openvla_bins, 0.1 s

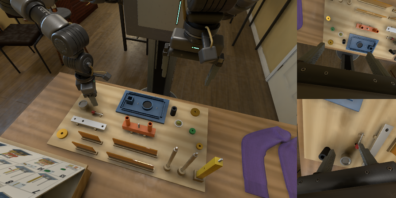R -247 -7 696, -2 60 80, 25 77 -58, 62. L 104 -63 423, -2 60 80, -96 -23 14, 110. Base. Camera 1442, 2 -61 -80

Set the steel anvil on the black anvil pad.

115 129 130 128 128 128 144 128 128 128 128 128 128 255 128 128 128
